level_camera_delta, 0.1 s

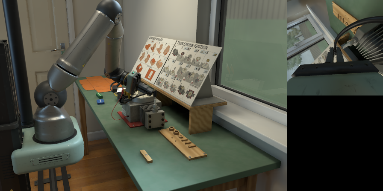R 29 343 1193, 85 38 -37, -18 87 46, 9. Base. Camera 539, 0 29 96, 100 0 0

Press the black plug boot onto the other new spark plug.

R501504500500500500492 B500500500
